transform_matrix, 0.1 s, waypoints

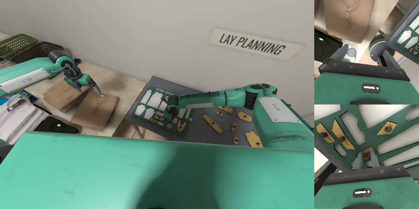R 450 -65 27, 1 0 -100, 79 -61 0, 25. L 485 439 249, 0 0 -100, 0 -100 0, 110. Base. Camera 123 7 746, 52 4 -86, 7 -100 0
right matrix: 0.615 0.789 0.006 0.450 0.789 -0.615 0.003 -0.065 0.006 0.003 -1.000 0.027; gripper: 0.025
left matrix: 1.000 0.001 -0.001 0.485 0.001 -1.000 -0.001 0.439 -0.001 0.001 -1.000 0.249; gripper: 0.110
base: 0.000 0.000 0.000

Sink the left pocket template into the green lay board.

right matrix: 0.615 0.789 0.008 0.450 0.789 -0.615 0.004 -0.065 0.008 0.004 -1.000 0.027; gripper: 0.028
left matrix: 1.000 0.001 0.000 0.486 0.001 -1.000 0.000 0.438 0.000 0.000 -1.000 0.250
